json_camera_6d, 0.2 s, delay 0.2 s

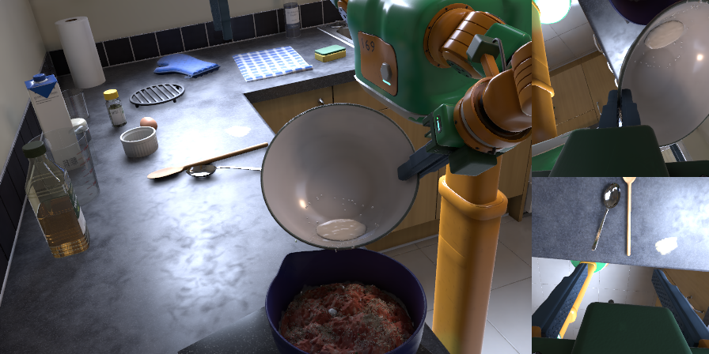R -89 -305 1021, 12 86 50, -28 -45 84, 80. L 182 -7 622, -24 34 91, -97 -8 -23, 3. Camera 542, -12 -86 -50
{"right": {"position": [-0.089, -0.305, 1.021], "rotation": [-0.951, 0.241, -0.192, -0.285, -0.453, 0.845], "gripper": 0.080}, "left": {"position": [0.182, -0.007, 0.622], "rotation": [0.002, 0.939, -0.345, -0.971, -0.080, -0.225], "gripper": 0.003}}

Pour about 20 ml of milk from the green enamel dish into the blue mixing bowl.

{"right": {"position": [-0.089, -0.306, 1.022], "rotation": [-0.952, 0.240, -0.192, -0.285, -0.452, 0.845], "gripper": 0.080}, "left": {"position": [0.166, -0.014, 0.641], "rotation": [-0.139, 0.885, -0.445, -0.972, -0.208, -0.110], "gripper": 0.000}}
